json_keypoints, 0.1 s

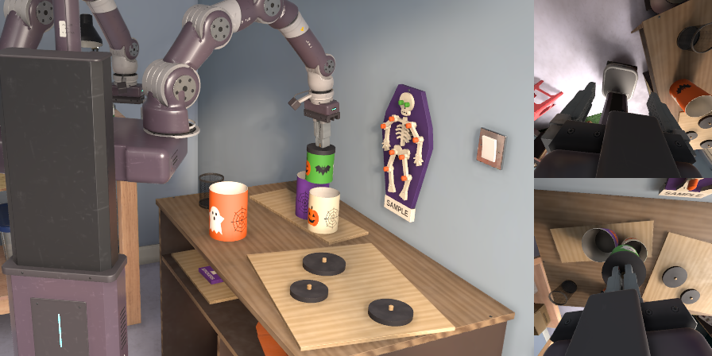R 423 -538 261, 10 -8 -99, -70 -72 -1, 9. L 414 21 274, 0 0 -100, 0 -100 0, 94. Base. Camera -1471 -548 807, 94 8 -33, 10 -99 3
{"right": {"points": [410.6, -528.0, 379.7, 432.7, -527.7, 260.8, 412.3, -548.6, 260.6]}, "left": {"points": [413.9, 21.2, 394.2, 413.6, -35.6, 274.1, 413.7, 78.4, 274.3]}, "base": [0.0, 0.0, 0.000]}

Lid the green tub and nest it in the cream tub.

{"right": {"points": [395.4, -546.5, 368.3, 413.3, -551.0, 249.2, 398.3, -564.7, 249.3]}, "left": {"points": [413.8, 21.5, 394.1, 413.6, -35.4, 274.0, 413.6, 78.6, 274.2]}}
